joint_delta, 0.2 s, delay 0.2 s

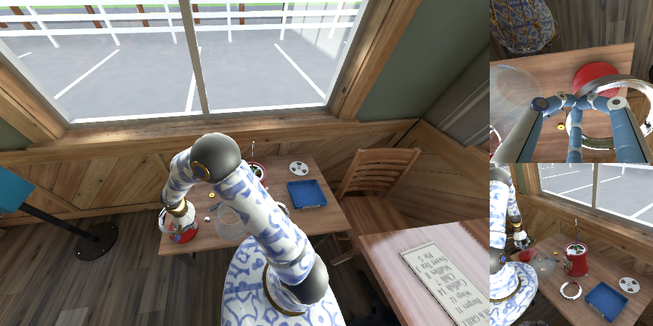R joints -42 40 14 110 -17 32 15, 318 351 146, -1 -1 -100, 60 80 -1, 3, tips 0 0 142, 6 13 135, -6 13 135. Torso joints 581. Base. Head -7 49. Camera 18 142 882, 66 -8 -75, -12 -99 0

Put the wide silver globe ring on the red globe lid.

R472569471486479436521499t500522481i496489496m503488496 B500500500
